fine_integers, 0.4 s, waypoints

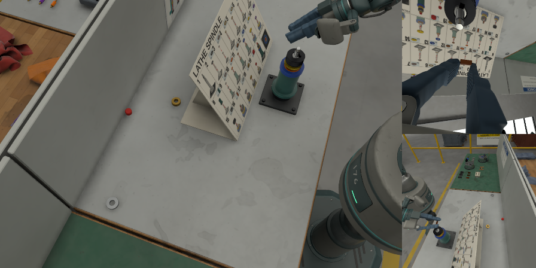R 340 -393 329, 75 -1 -66, 19 96 21, 20. Base. Camera 591 341 1116, 0 -46 -89, -100 -2 1
34039,-39285,32867,3370,22684,1441,2046,0,0,0

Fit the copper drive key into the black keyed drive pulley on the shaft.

30970,-40173,29095,2691,21811,986,1760,7,-17,-1
